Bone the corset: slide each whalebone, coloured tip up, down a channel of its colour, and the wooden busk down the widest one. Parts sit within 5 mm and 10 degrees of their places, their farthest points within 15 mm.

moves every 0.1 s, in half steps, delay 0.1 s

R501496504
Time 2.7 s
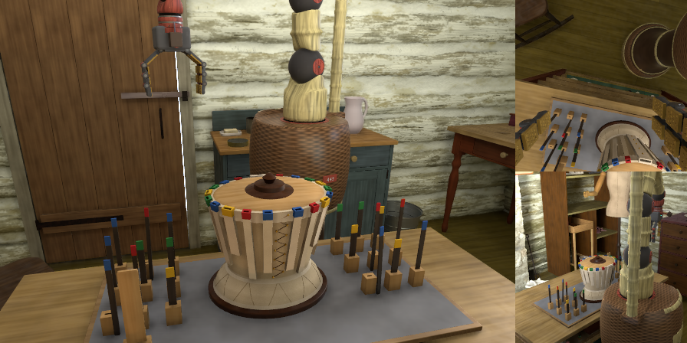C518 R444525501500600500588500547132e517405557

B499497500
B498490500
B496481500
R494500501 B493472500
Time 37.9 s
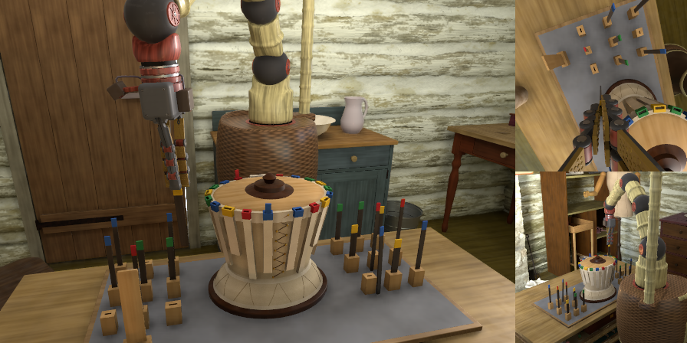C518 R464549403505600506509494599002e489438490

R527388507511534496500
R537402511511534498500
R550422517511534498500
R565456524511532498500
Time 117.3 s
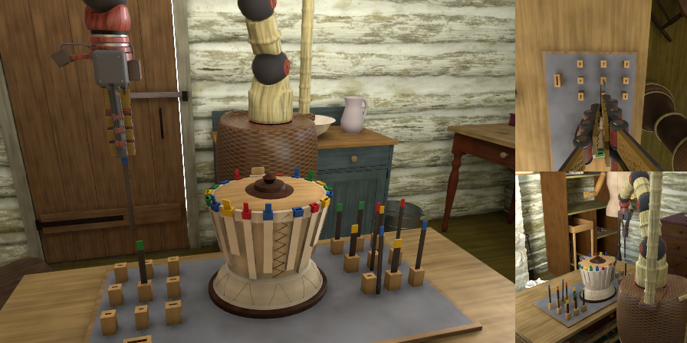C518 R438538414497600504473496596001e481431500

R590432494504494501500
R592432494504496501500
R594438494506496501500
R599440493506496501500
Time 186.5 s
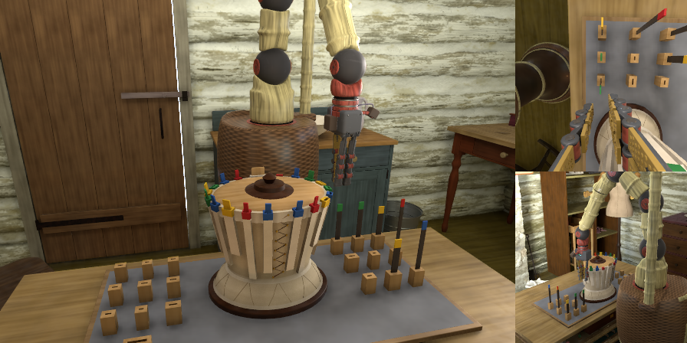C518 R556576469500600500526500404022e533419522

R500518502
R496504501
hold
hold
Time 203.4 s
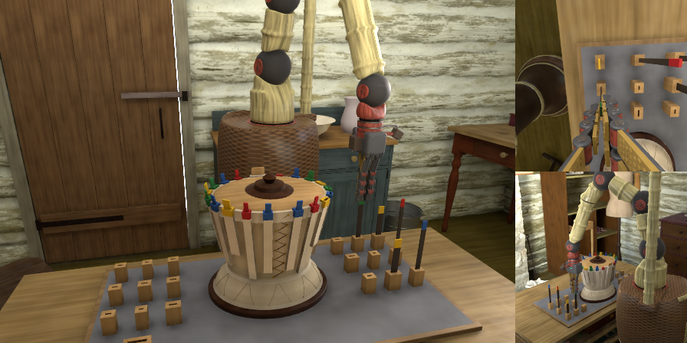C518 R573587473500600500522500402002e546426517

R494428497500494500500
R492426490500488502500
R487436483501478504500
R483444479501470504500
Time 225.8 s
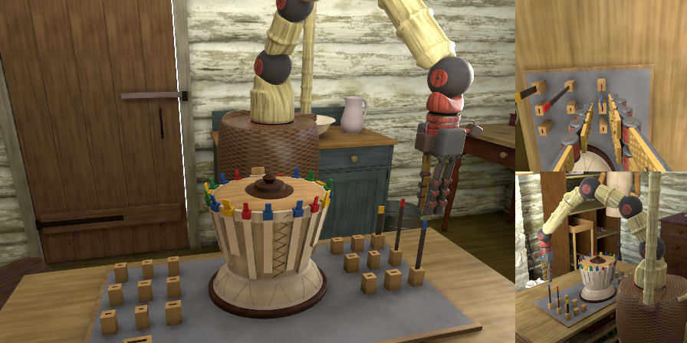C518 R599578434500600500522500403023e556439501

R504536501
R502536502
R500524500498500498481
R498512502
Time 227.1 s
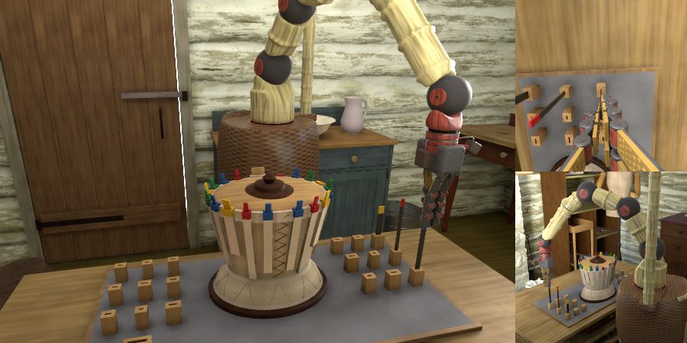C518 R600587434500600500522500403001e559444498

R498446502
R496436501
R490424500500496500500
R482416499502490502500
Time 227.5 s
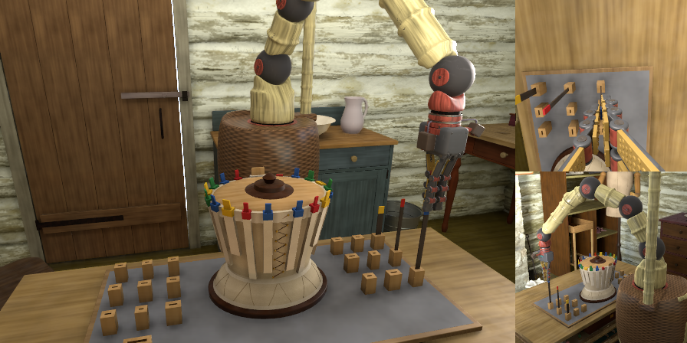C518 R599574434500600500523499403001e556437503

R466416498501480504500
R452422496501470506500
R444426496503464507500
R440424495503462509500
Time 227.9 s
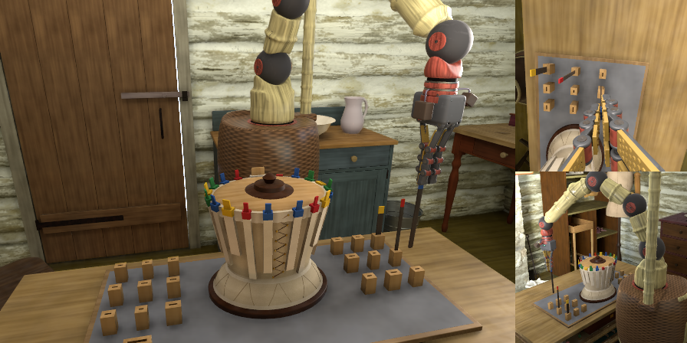C518 R592559433498600500538501408001e551430507

R440420495503462509500
R440418495505462509500
R440420495505462507500
R438422495505462507500
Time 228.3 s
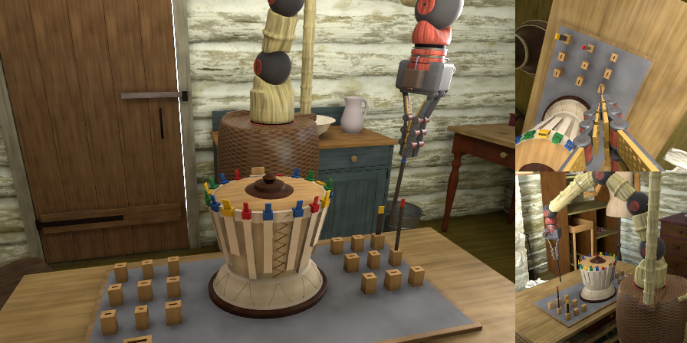C518 R580543432492600501561505421001e544422512

R438422495505462507500
R438422495506462509500
R440420495506462509500
R438424495507462507500
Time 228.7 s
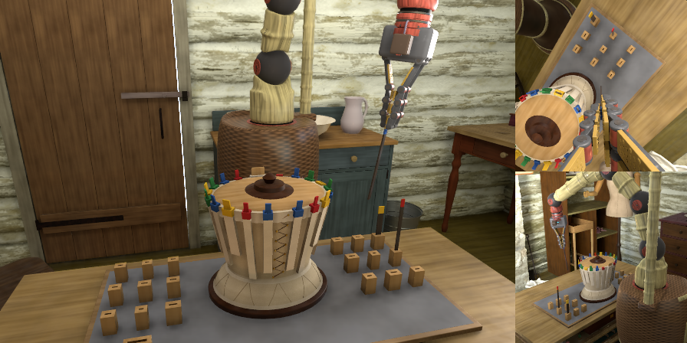C518 R568528431487599501580511441001e538416517

R434436494507462507500
R426454495507462507500
R428480495507468507500
R434502496505476505500
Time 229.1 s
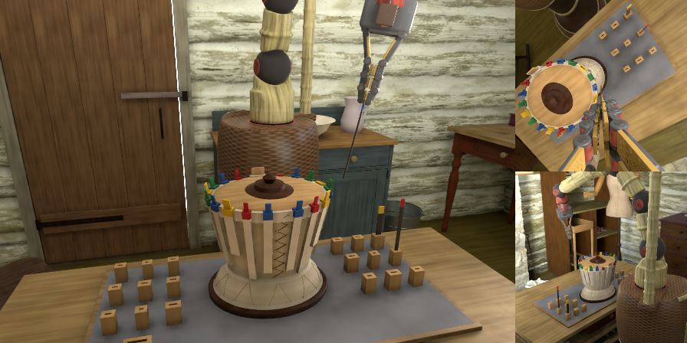C518 R554516430482598502592517465001e532412521

R455522500503484505500
R475528502
R491518503
R497504504500500500500
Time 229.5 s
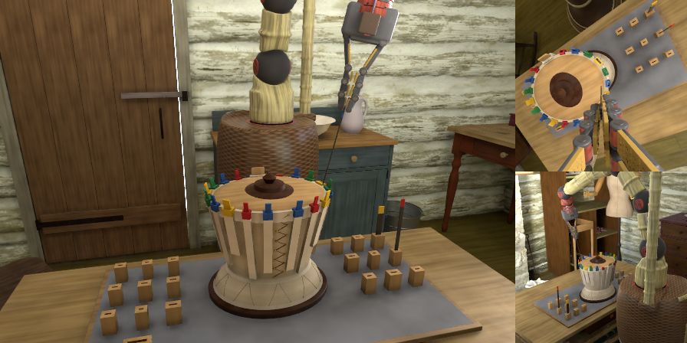C518 R546521430480598502595520475001e530412520

R499496504
hold
R500496502
R502500500
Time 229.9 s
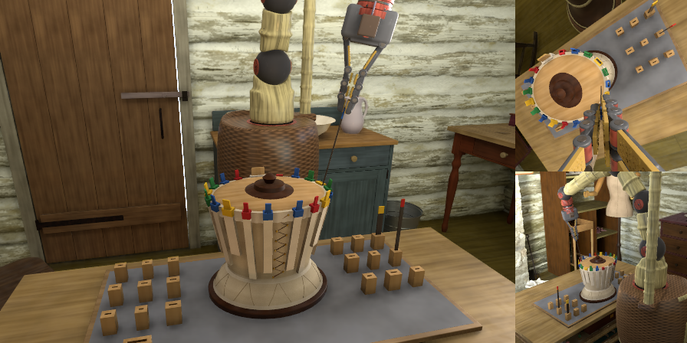C518 R546521430480598502595520475001e529412520

R506502501
R508504499502500498500
R508504499
R506504499502500498500
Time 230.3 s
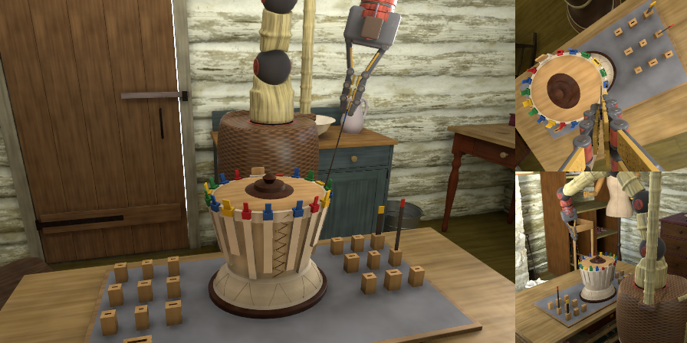C518 R548522430480598503595520475001e530413519

R506504501
R506504501502502500500
R506504501502502500500
R506506499502500498500
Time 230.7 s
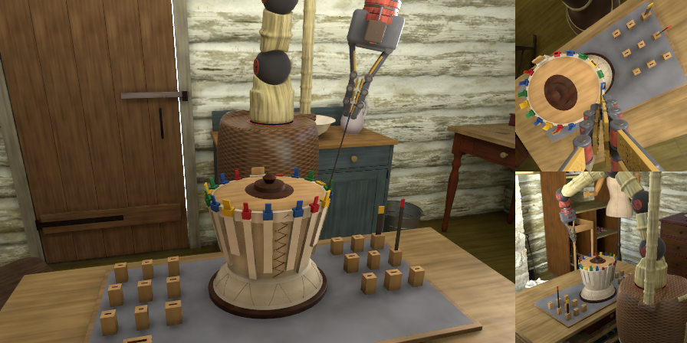C518 R549524429480598505595520474001e531414518

R506506499
R502506500
R498508502
R495508503
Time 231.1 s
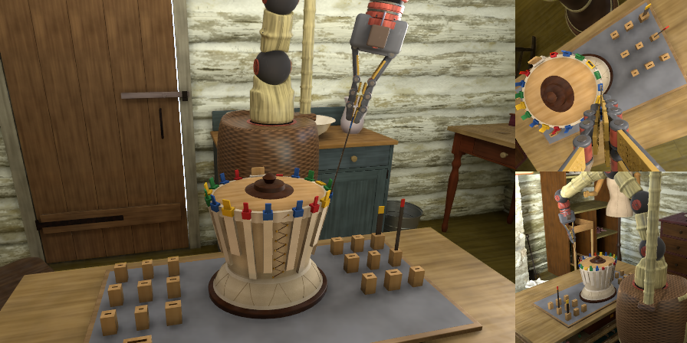C518 R550526429481598506595520475001e532415516

R495508503
R495508503
R495508503
R497504504
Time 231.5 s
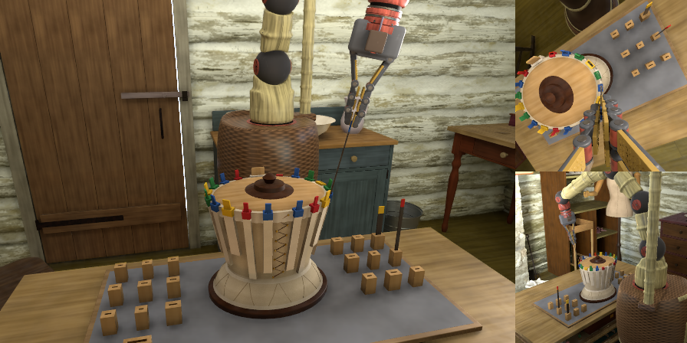C518 R550528429481598505595520475001e532416515

hold
hold
R495512503
R491530503
R487554504
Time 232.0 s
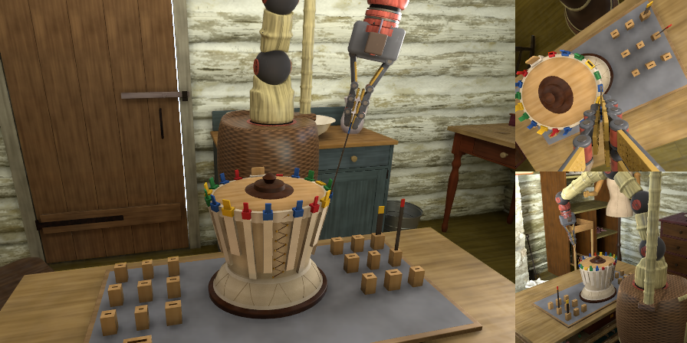C518 R550529429481598505595520475001e532416515

R483570503
R481582505
R473608505
R474608499
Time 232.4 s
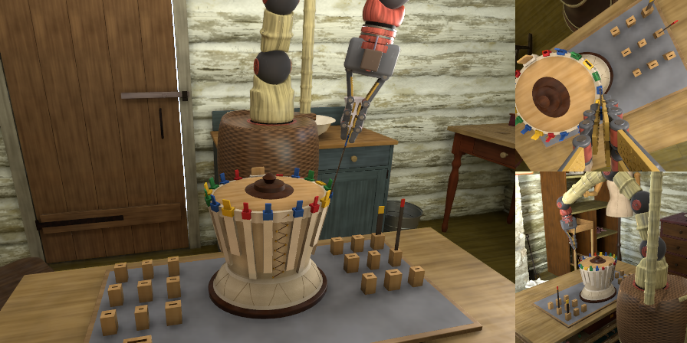C518 R548539430481598505595519475002e532419511

R478586500
R477578504
R483558505
R487536504
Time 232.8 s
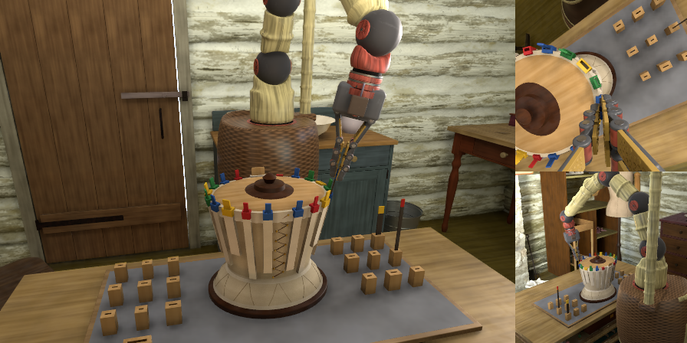C518 R544558429481598506595520475002e533426504

R491520503
R495508503
R495504503
R496504501
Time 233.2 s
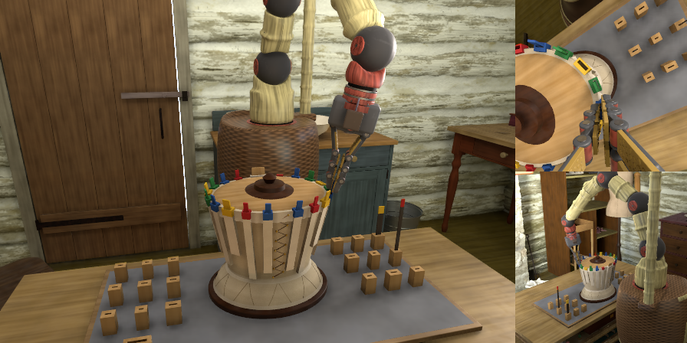C518 R543563430481598506595520475001e533427503

hold
R498500502
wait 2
R498500502
R495504503
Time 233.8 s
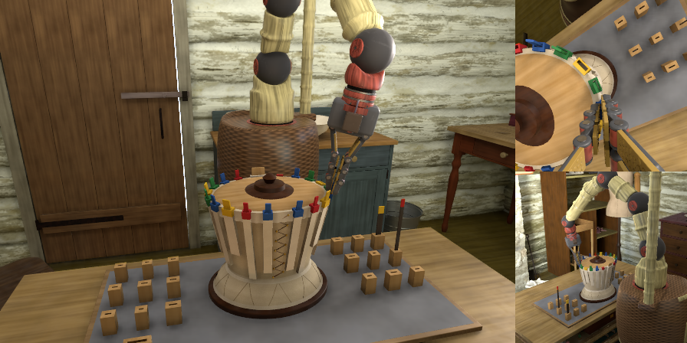C518 R543564430481598506595519475001e533428502

R495508503
R495508503
R495506503
hold
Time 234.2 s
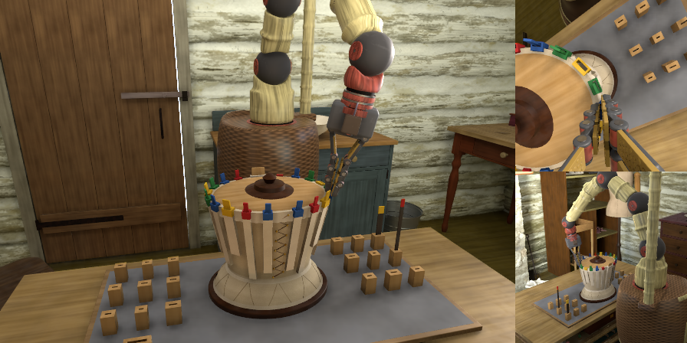C518 R542565430481598506595519475001e533428502

hold
R498502502502500500511
R498500502
hold
hold
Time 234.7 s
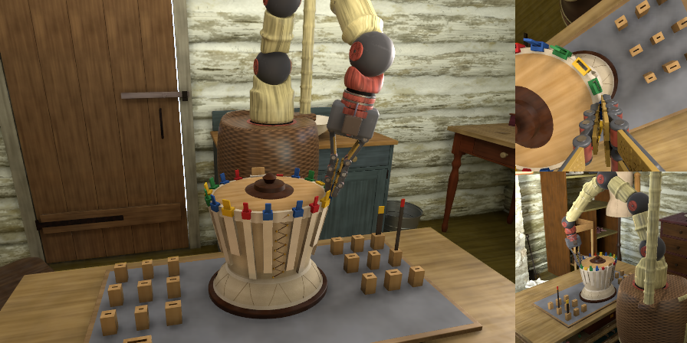C518 R542566430481598506595520475008e533429501

hold
R498496502500500500506
R500484502
R504468501500502500500
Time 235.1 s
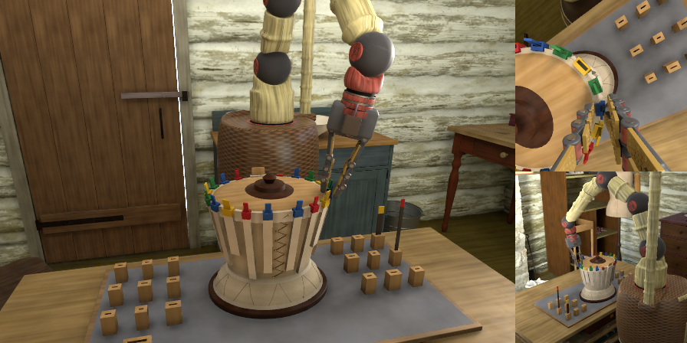C518 R542565430481598506595520475022e533429501

R508450499498504500500
R510444502496508499500
R519456509496516497500
R531476518494524497500
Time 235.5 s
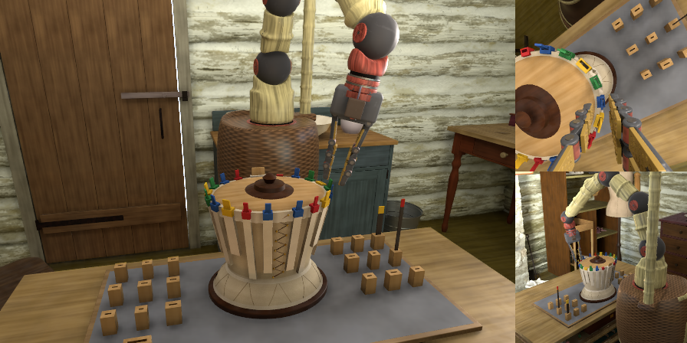C518 R544556429482598505594519471023e532425505

R548492527494530497500
R559498533492534497500
R562504537493538495500
R562506537493538493500
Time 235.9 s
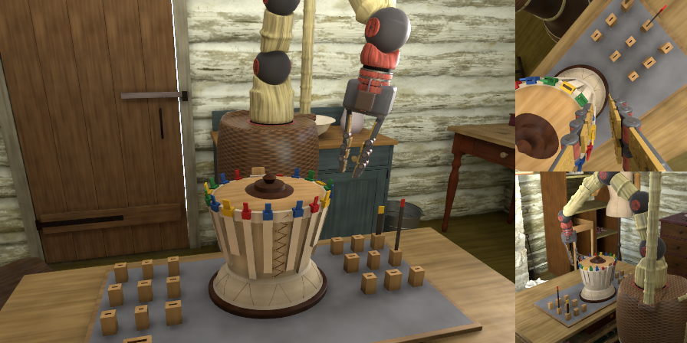C518 R554555435485599504585515450023e535423509

R560512537493538493500
R561518535493538495500
R561522535495540493500
R561522535495538493500
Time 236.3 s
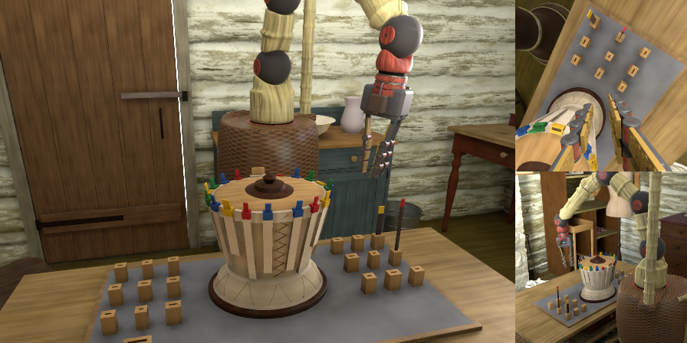C518 R568559442490599503568509428023e539422513

R559522535495538493500
R557522534495538493500
R559520535495540491500
R557522534495538491500
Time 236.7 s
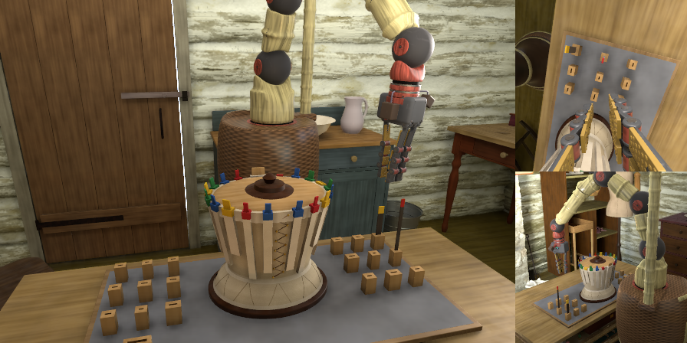C518 R581564449495600501546504411023e545424515

R549520531497534493500
R540522525499528494500
R526524515499518496500
R509526508
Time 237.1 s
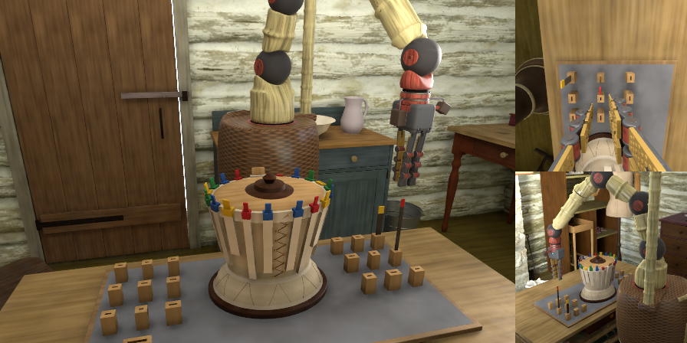C518 R591569455499600500524500403023e549425516

R499516504500502498500
hold
hold
hold
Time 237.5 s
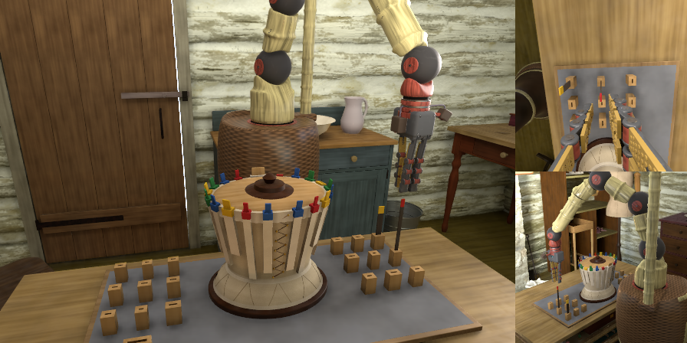C518 R592572455500600500523500403023e551427515

hold
R498506500500500500490
R498514500
R498528502
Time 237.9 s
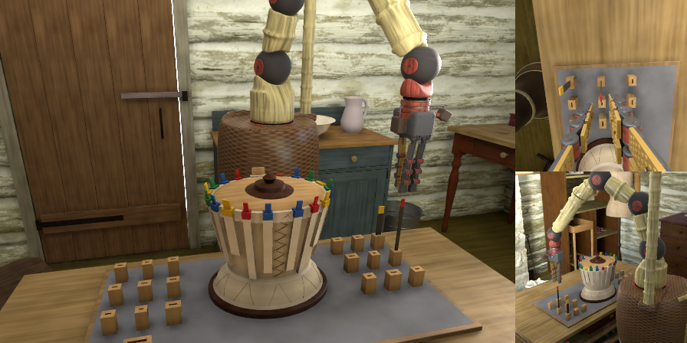C518 R592574455500600500523500403022e552428514

R498534502
R498534502
R498524500500500498487
R498514500
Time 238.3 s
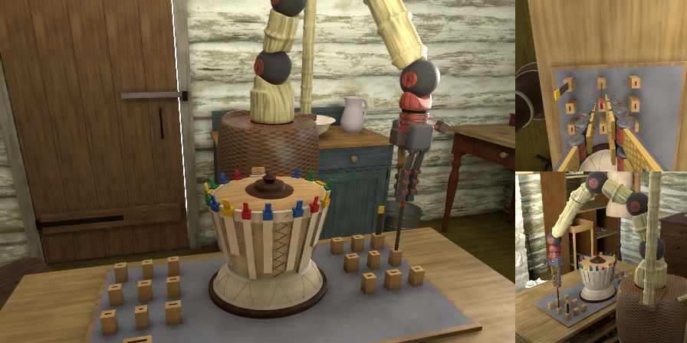C518 R592581455500600500523500403012e553431512

R496506501
hold
hold
hold
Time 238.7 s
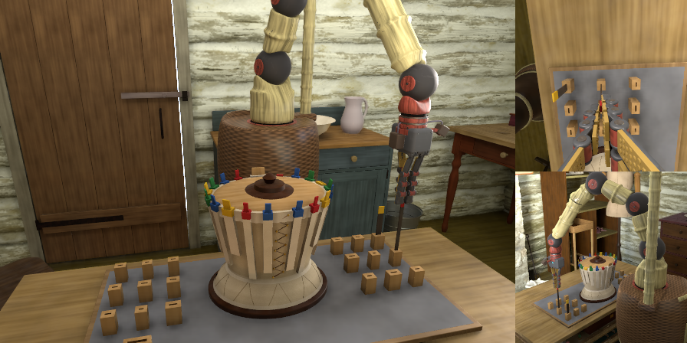C518 R592582455500600500523500403002e554433511

hold
R496498501
R496492501
R496478501
R498460502
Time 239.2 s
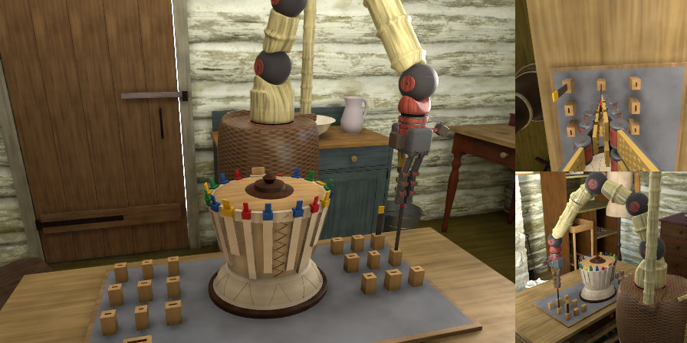C518 R592582455500600501522500403001e553432511

R498444502
R496432501
R485420503500502502500
R471410505498504502500
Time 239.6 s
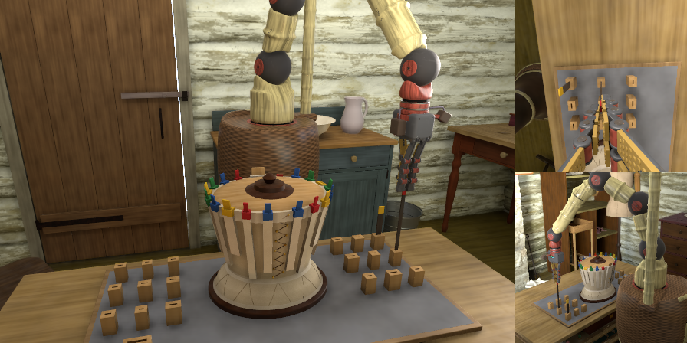C518 R592572455500600500523500403001e551427515

R450406507496508501500
R429408510496510501500
R419412512496510501500
R417412512496510501500
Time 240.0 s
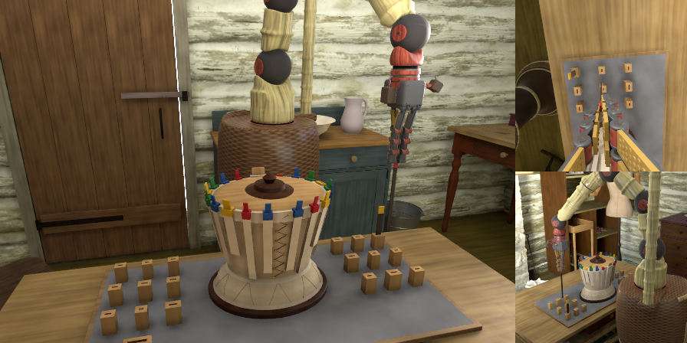C518 R583554457500600497518497402001e541416526

R419412512495512503500
R419412512495512503500
R419414512495512503500
R419414512495510503500
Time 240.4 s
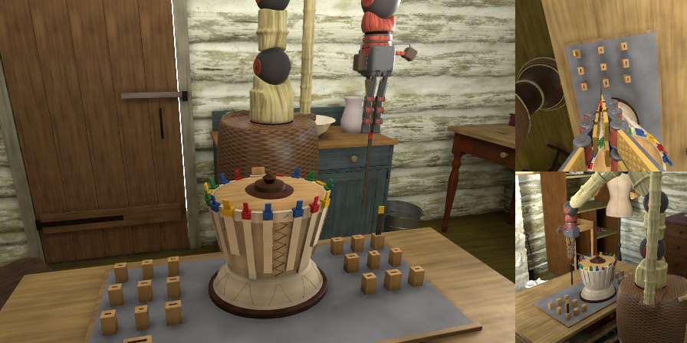C518 R566536459499600493510493401001e528407541

R418414514495510503500
R414416513496512501500e462476564
R407426512494512501500
R398442513494512501500
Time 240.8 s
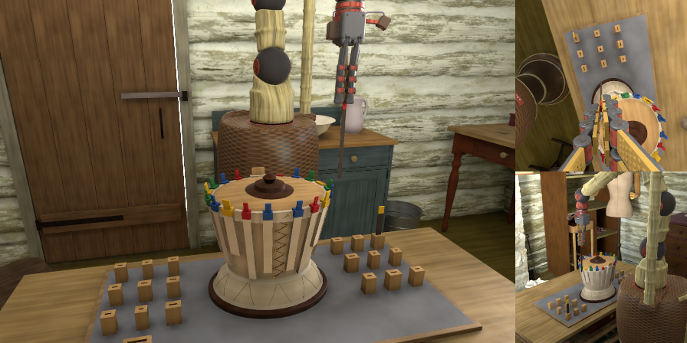C518 R550519462498599489502489401001e518402556

R390466515495512503500
R386482512495512503500
R395498510495510503500
R413510507496508501500
